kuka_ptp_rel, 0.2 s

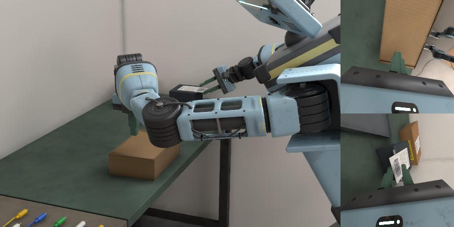R joints 134 84 -128 76 165 -12 -160, 595 -650 84, 88 4 -47, 47 -2 88, 24. L joints 111 14 -67 74 77 -99 -34, 600 53 129, 3 -12 -99, -100 0 -2, 0. Torso joints 337. Base. Camera -55 1475 680, 34 -89 -30, -94 -35 -1

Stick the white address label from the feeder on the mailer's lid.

R: PTP_REL {A1 -0.72, A2 -0.34, A3 0.52, A4 -0.32, A5 0.52, A6 0.01, A7 -0.35}
R: GRIP(0.0)
L: PTP_REL {A1 1.97, A2 -1.87, A3 0.03, A4 -9.43, A5 0.06, A6 -0.54, A7 -6.90}
